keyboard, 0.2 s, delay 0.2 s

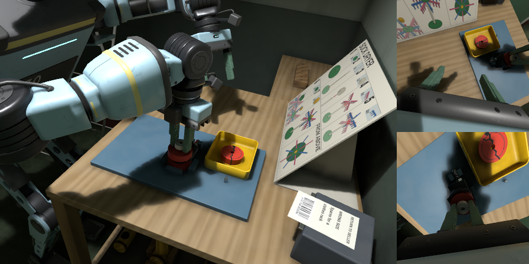R -1 402 500, 0 100 -1, 81 0 -59, 27. L 86 326 697, 29 88 -38, -79 0 -61, 83. Camera 1317, 6 59 80, 100 -10 0

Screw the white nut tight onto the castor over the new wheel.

R> z15
